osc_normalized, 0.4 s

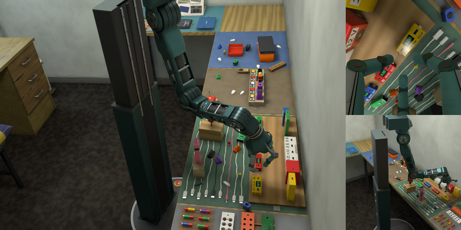R 484 -106 116, 0 -1 -100, -93 -38 0, 42, tips 0 -29 152, 25 15 153, -26 15 153. Base. Camera 725 -1085 1148, -41 68 -61, 89 45 -10

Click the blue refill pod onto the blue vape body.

[0.011, -0.191, -0.054, 0.002, 0.001, -0.205, 0.43, 0.000, 0.000, 0.000, 0.000, 0.000, 0.000, 0.000, 0.000, 0.000, 0.000, 0.000, 0.000]
